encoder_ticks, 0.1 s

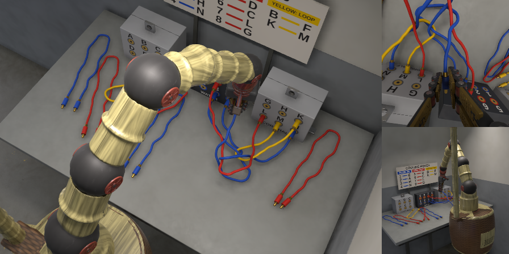R joints 15 31 5 98 10 39 -42, 664 -141 190, 16 7 -98, -32 95 2, 15. Torso joints 261. Base. Camera -112 -385 1450, 44 23 -87, 50 -86 2
2224,2395,2109,3160,2167,2491,1574,15,261,0,0,2048

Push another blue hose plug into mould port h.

2275,2421,2103,3119,2148,2514,1606,0,261,0,0,2048
